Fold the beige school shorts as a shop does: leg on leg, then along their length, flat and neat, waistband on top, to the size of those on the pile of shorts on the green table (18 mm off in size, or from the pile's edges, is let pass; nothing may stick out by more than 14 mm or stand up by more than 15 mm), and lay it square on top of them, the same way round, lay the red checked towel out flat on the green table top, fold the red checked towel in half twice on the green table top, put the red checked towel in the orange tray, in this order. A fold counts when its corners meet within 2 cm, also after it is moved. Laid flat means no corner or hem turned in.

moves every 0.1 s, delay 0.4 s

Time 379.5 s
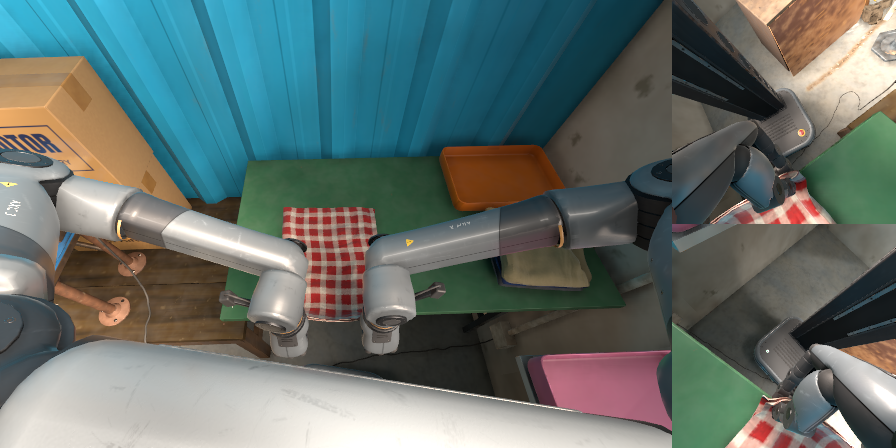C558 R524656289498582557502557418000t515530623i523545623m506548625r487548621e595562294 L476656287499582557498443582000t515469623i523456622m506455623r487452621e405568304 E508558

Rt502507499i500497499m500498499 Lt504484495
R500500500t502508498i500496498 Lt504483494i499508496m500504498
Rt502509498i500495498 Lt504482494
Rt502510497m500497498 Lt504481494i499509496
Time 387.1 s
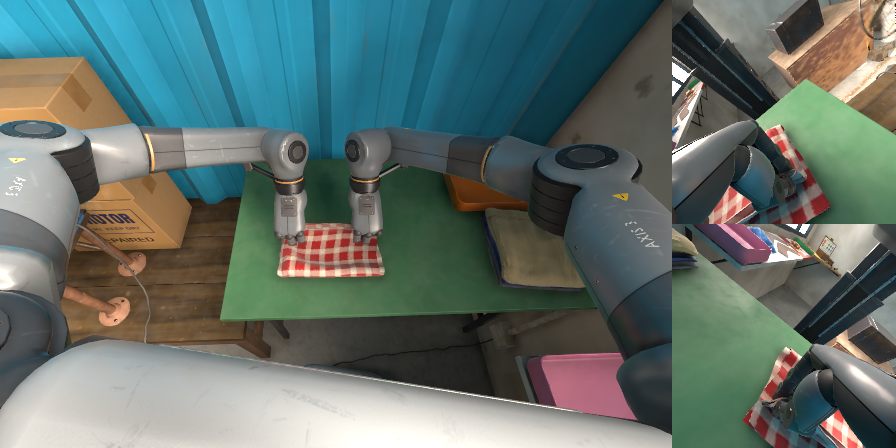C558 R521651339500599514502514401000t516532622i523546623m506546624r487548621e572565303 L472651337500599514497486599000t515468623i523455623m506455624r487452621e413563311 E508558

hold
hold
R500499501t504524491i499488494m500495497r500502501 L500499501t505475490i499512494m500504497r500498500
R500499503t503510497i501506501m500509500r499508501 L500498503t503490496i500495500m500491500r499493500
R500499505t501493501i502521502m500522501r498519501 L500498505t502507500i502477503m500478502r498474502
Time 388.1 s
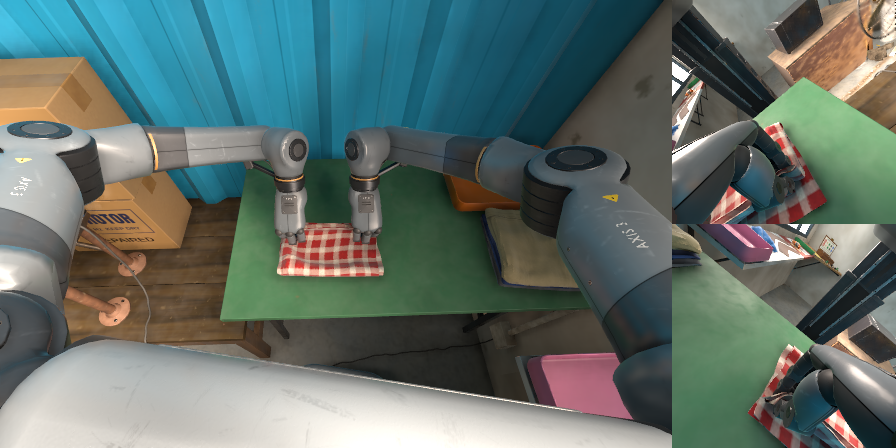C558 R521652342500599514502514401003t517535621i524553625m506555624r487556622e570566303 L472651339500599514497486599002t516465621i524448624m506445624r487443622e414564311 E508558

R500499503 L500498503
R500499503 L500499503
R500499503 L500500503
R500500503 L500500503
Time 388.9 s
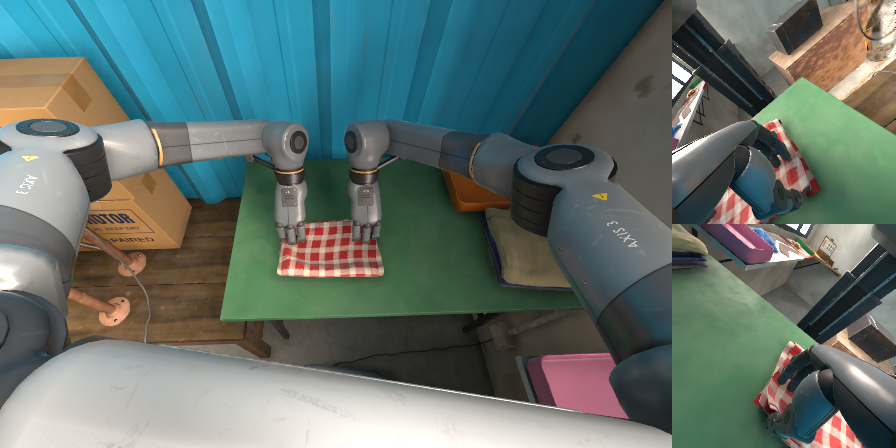C558 R521650345500599514502514401040t517518624i526575625m506575625r485575621e567566303 L472650343500599514497486599041t517482623i526425624m506425624r485425621e416564312 E508558

R500500502 L500500503
R500499502 L500499503
R500496502 L500495502
R500492502 L500492501
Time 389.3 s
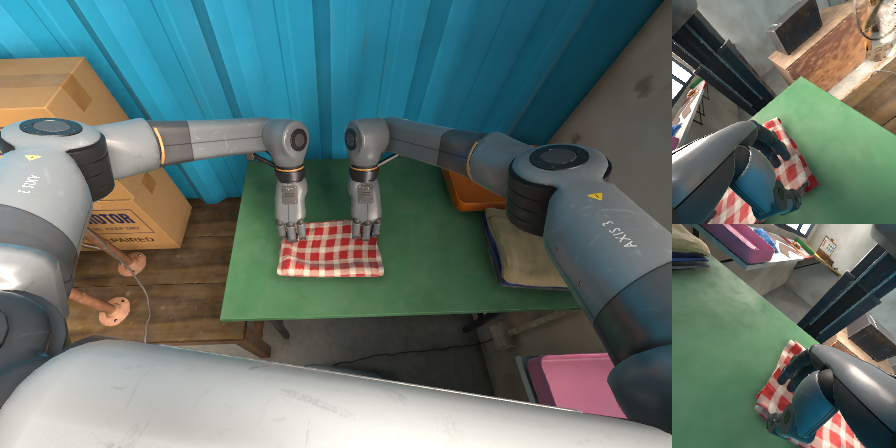C558 R521650347500599514502514401040t517518624i526575625m506575625r485575621e566566304 L472650344500599514497486599041t517482623i526425624m506425624r485425621e416564313 E508558

R500489501 L499489501
R500487502 L499487501
R500486502 L500486502
R500487501 L500487502
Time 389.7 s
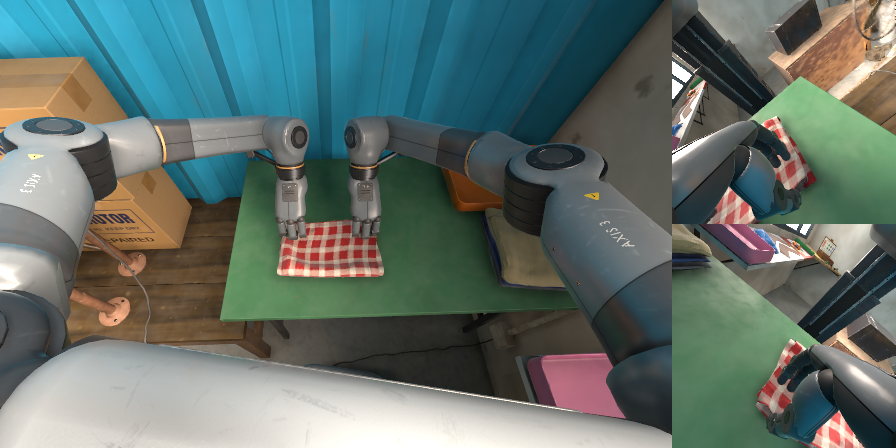C558 R521650348500599514502514401040t517518624i526575625m506575625r485575621e565566304 L472649346500599514498486599041t517482623i526425624m506425624r485425621e417564313 E508558

R500488502 L500489502
R500490502 L500491501
L500494501
L500498500
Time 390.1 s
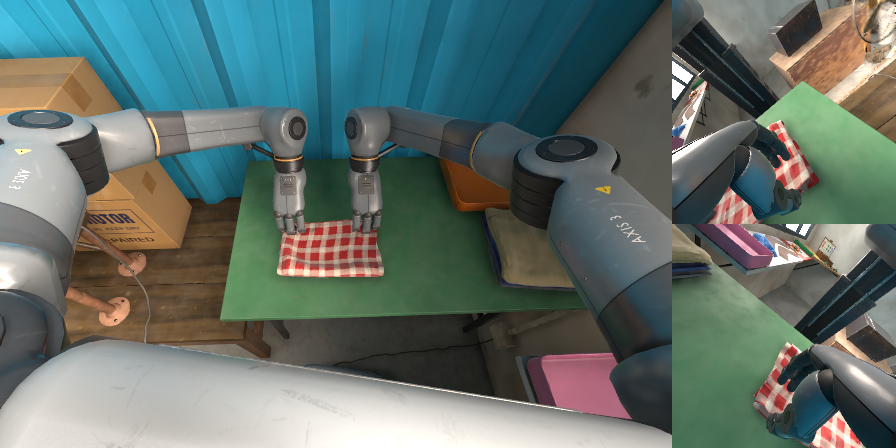C558 R521644348500599514502514401040t517518624i526575625m506575625r485575621e566563304 L472644346500599514497486599041t517482623i526425624m506425624r485424621e416561313 E508558

R500500499
hold
R500500499t500498500i500502500m500502500r500503500
R500501495499499500500t500493500i501507500m500507500r499507500 L500504497499499500500
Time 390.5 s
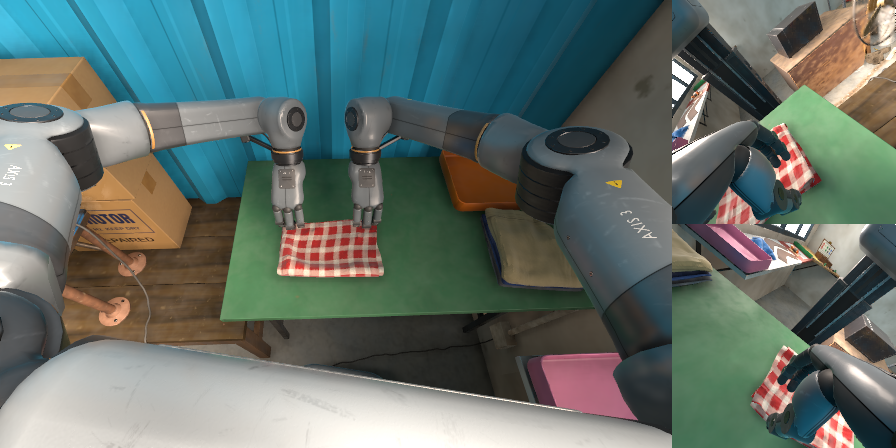C558 R521640349500599514502514401040t517518624i526575625m506575625r485575621e567561305 L472640347500599514497486599041t517482623i526425624m506425624r485424621e415559313 E508558

R500502490t500494500 L499507495497497500500
R500502487499498500500 L498510493495495499500
R500502485498498500500 L498512491494495499500
R500503483498498500500 L498512491494495499500
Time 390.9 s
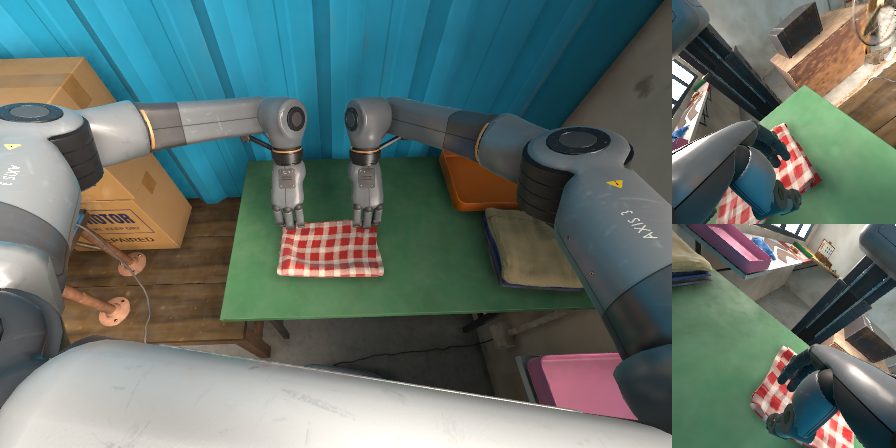C558 R521640349500599514502514401043t517517624i526576625m506576625r485577621e567561305 L472640347500599513497487599041t517482623i526425624m506425624r485425621e415560313 E508558

R500503482498498500500 L497512491494495500500
R500503480498497500500 L498511492495495500500
R500504479498497500500 L499509493496496499500
R500504479498497500500 L499507496
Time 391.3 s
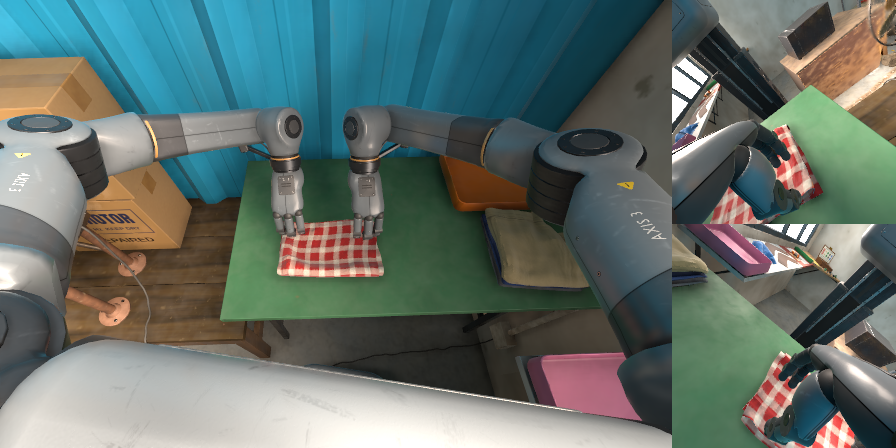C558 R521641342499599512505512401053t517512624i527582625m506582625r484582621e570561304 L471645343500600506490494599041t517482623i526425624m506425624r485424621e415563312 E508558

R500503479498497500500 L499507499499499500500
R500503479498497500500 L500509500
R500504479498497500500 L501510500
R500503480498498500500 L500509500
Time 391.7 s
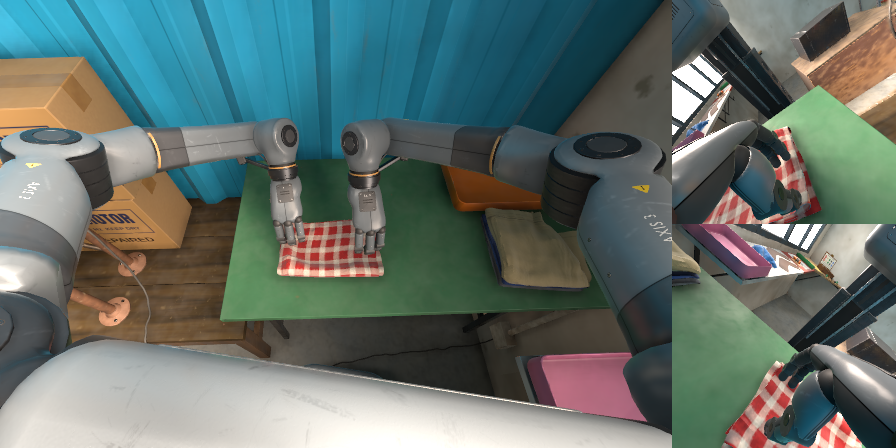C558 R521643334499600509509509401053t517512624i527582625m506582625r484582621e575562303 L470649340501600499484501599041t517482623i526425624m506425624r485424621e415566311 E508558

R500503481498498499500 L500507500
R500503482498498499500 L500504500
R500503484498498500500
R500503487498498500500
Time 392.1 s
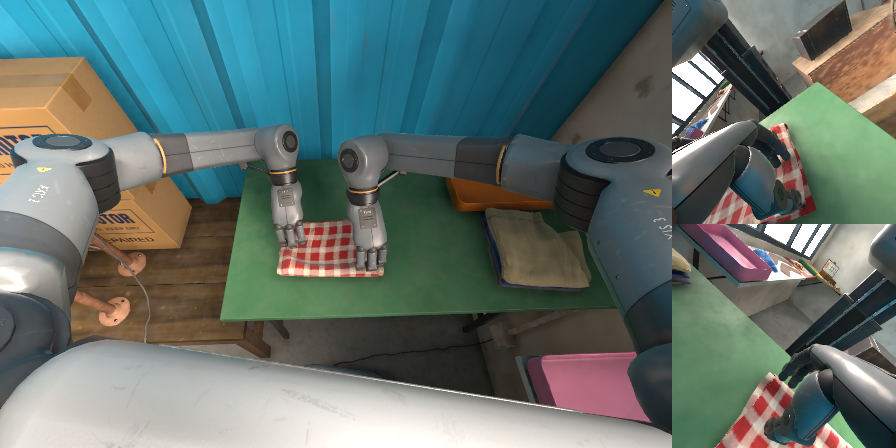C558 R521645324499600507514507401053t517512624i527582625m506582625r484582621e578562302 L470653340500600498483502599041t517482623i526425624m506425624r485424621e416569311 E508558

R500502489 Lt500499500
hold
R500500499
hold
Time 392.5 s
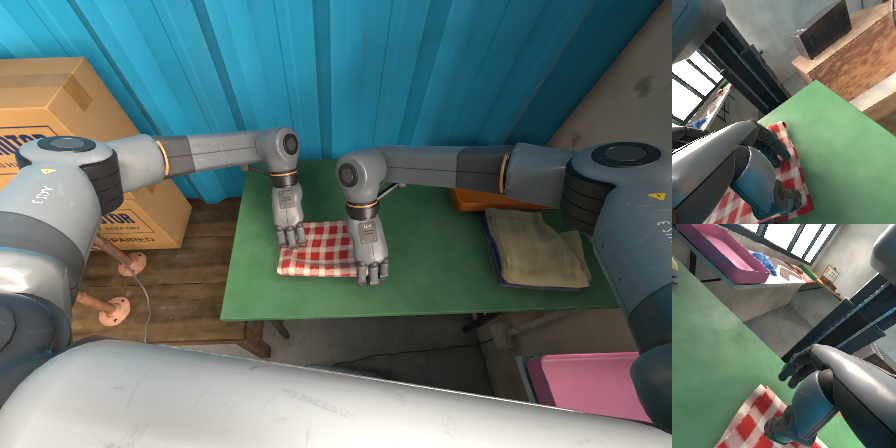C558 R521646317499600504517504402053t517512624i527582625m506582625r484582621e580563301 L470655340500600498483502599041t517482623i526425624m506425624r485424621e417569311 E508558

Lt499499500
L500501500t499503500i500497500m500497500r500497500
L500496499t499508500i501493500m500493500r499493500
L500492499t499509500m500494500
L500489500t500507500
L500488500500501500500t501502500r500499500
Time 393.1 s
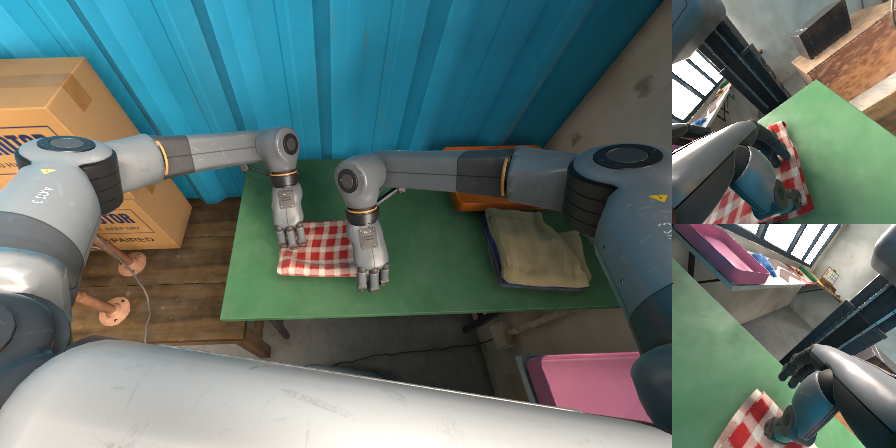C558 R521646315500600504518504402053t517512624i527582625m506582625r484582621e581563301 L470655340500600499483501599041t517482623i526425624m506425624r485424621e417569311 E508558

L501491495500502500500t501499500
L502494490500503500500
L502495486501504500500
L502494484501505500500
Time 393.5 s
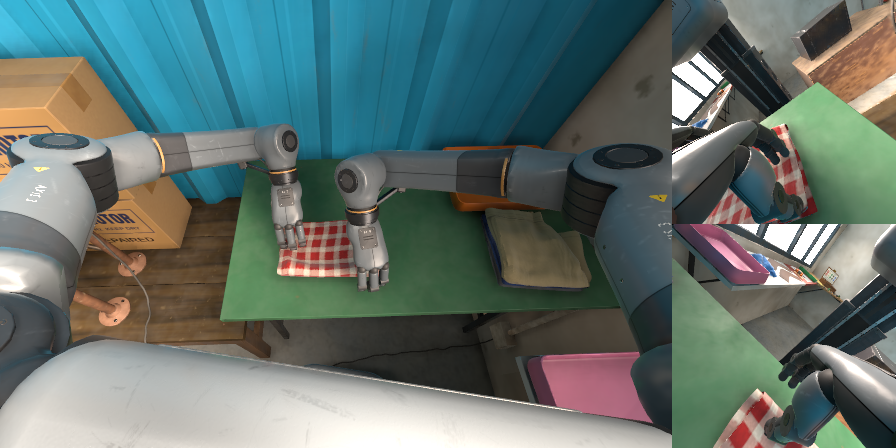C558 R521646315499600504518504402053t517512624i527582625m506582625r484582621e581563300 L470652340500600498483502599055t516490623i527418624m506418624r484418621e416568311 E508558

L503494482501506500500
L504495481501507500500
L504496480501507500500
L504497480501507500500
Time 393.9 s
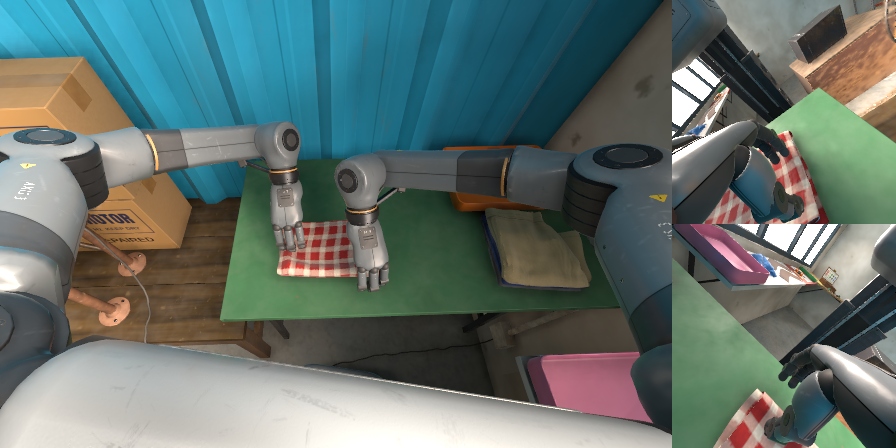C558 R521646315499600504518504402053t517512624i527582625m506582625r484582621e581563300 L471648336500600499488501599055t517489623i527418624m506418624r484418621e413566310 E508558

L503498480501506500500
L503499480501506500500
L503500481500506500500
L503501483500506500500
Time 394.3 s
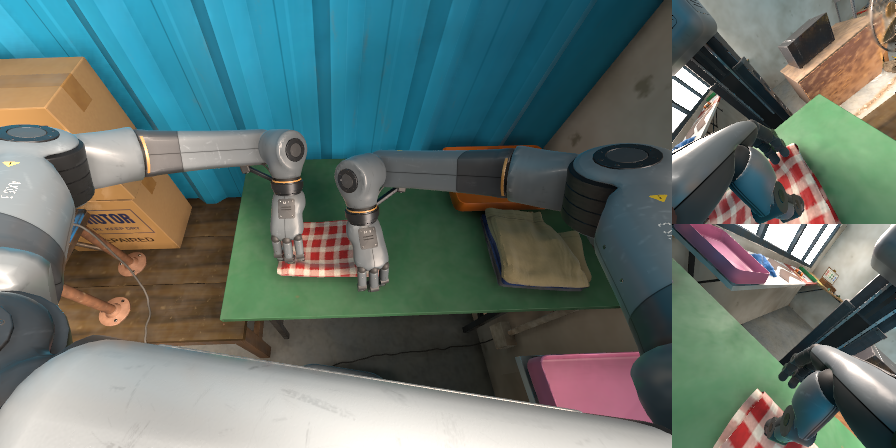C558 R521646315499600504518504402053t517512624i527582625m506582625r484582621e581563301 L472646328500600501498499600054t517489623i527418624m506418624r484418621e411564310 E508558

L503501486501505500500
L503501489501504500500
L501501494
hold
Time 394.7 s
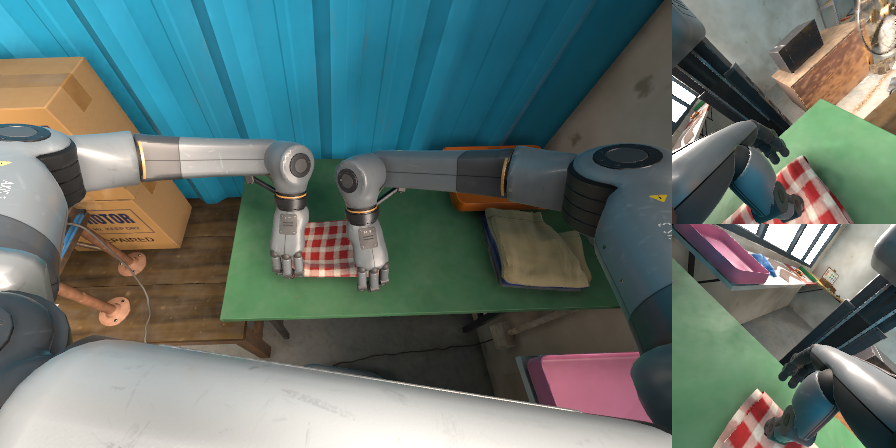C558 R521646315499600504518504402053t517512624i527582625m506582625r484582621e581563301 L474646319501600503507497600054t517489623i527418624m506418624r484418621e409563309 E508558

L500500499
hold
hold
hold
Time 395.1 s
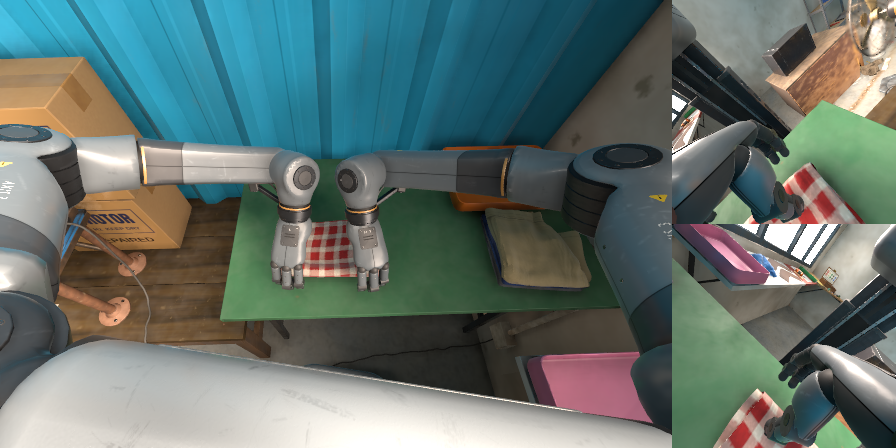C558 R521646315499600504518504402053t517512624i527582625m506582625r484582621e581563301 L475646315501600504513496599054t517489623i527418624m506418624r484418621e409563309 E508558

R500502500499499500500 L500502500499500500500
R500505500 L500505500
R500507501499500500500 L500508500499500500500
R500508501499500500500 L500509500499500500500
R500508501498500500500 L500509500498500501500
R500509501 L500509500
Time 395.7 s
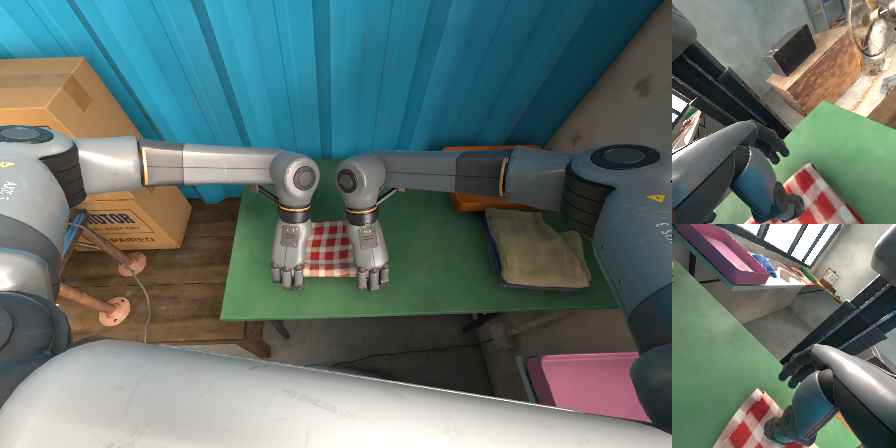C558 R521647315499600503518503402053t517512624i527582625m506582625r484582621e581564301 L475647314501600503513497599054t517489623i527418624m506418624r484418621e409564309 E508558

R500509502499500499500 L500509500499500500500
R500508502499500499500 L500509500499500500500
R499506501499500500500 L500508500499500500500
R500505500499500500500 L500506500499500500500
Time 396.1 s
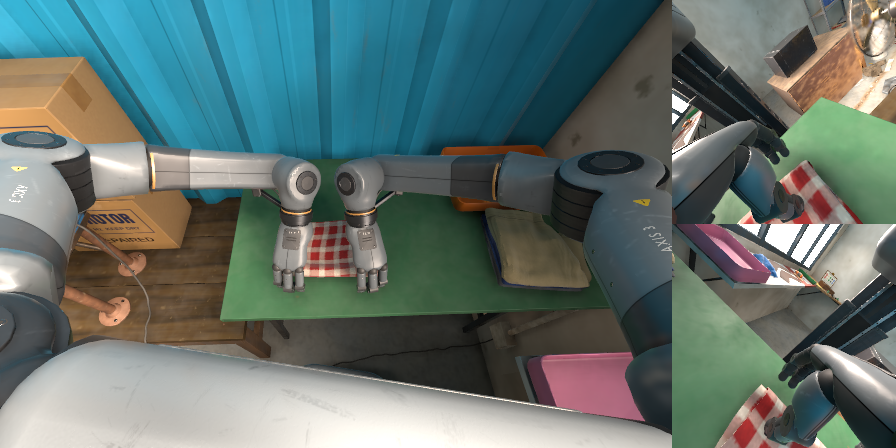C558 R521651315499600500518501402053t517512624i527582625m506582625r484582621e579566301 L475651314500600500513500599054t517489623i527418624m506418624r484418621e411566309 E508558

R500503500 L500503500
hold
hold
R500502498t500499500 L500501498
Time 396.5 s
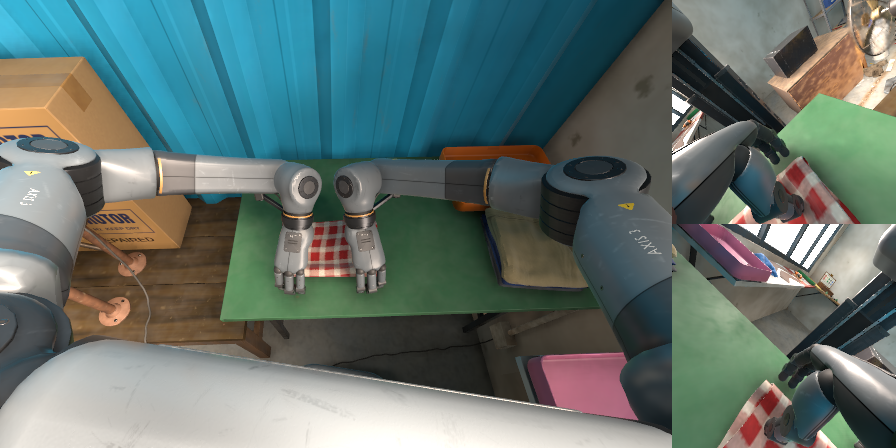C558 R521654316500600499518499402053t517512624i527582625m506582625r484582621e577568301 L475655314500600499513501599054t517489623i527418624m506418624r484418621e413568309 E508558

R500502496 L500502496
R501502494 L500502494
R501502492 L500501492499500500500e500498501
R500502492t500503500 L500501491t499497500
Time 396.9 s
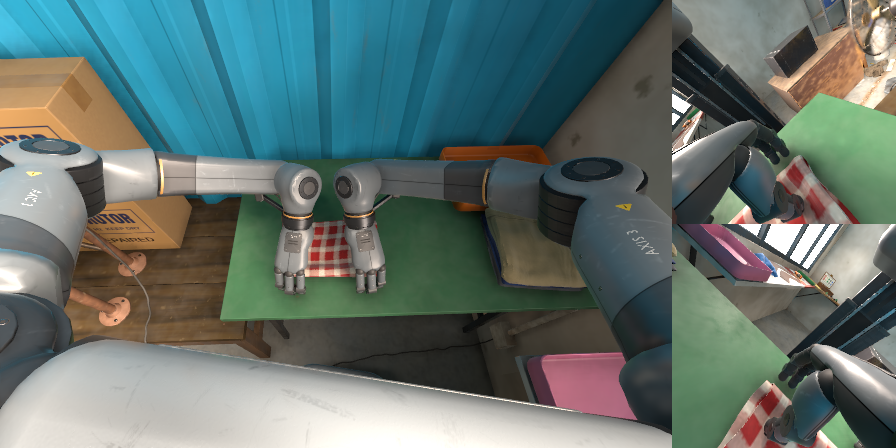C558 R520654316500600499518499402053t517512624i527582625m506582625r484582621e576569301 L475655314500600499513501599054t517489623i527418624m506418624r484418621e413569309 E508558

R500502492 L500502492
R501502491t500504500 L500502491t500496500
R501502490t500505500 L500501490t500495501
R501502489 L500501489
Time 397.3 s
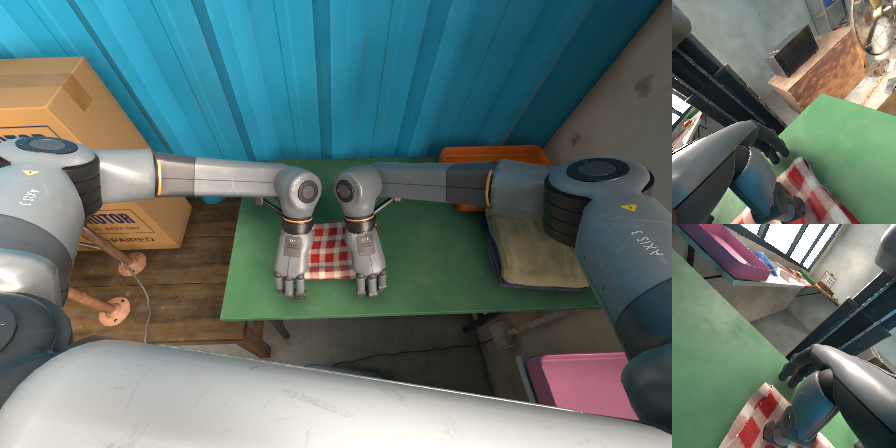C558 R521654313500600499518499402057t517508624i527582625m506582625r484582621e578568300 L475655312500600499513501599057t517491623i527418624m506418624r484418621e412568309 E508558

R501502489t500506500 L500502489
R501502489 L500502489t500495500
R500502489 L500502489t501495500
R500502489t501505500e502498500 L500502488
